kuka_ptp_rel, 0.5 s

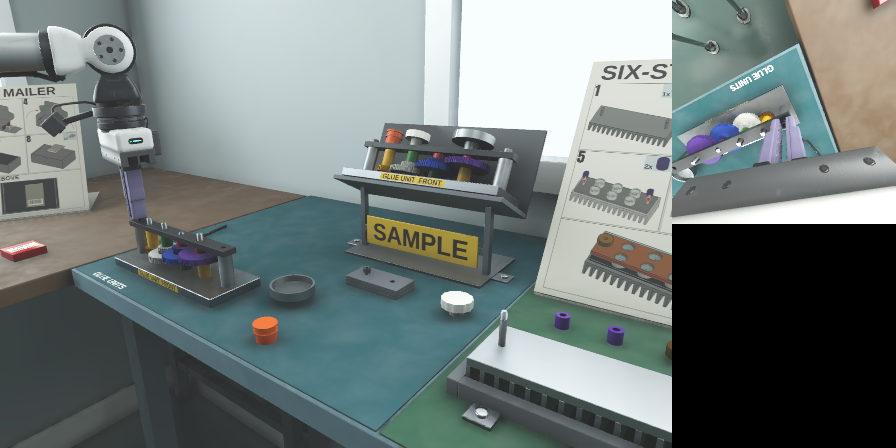R joints -85 93 89 121 87 89 167, 617 172 82, 0 0 -100, 39 92 0, 8. Torso joints 629. Base. Camera 165 -443 269, 82 49 -30, 50 -87 -4

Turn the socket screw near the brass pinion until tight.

PTP_REL {A1 0.18, A2 0.10, A3 0.07, A4 -0.15, A5 -0.11, A6 0.14, A7 0.21}
GRIP(22.5)
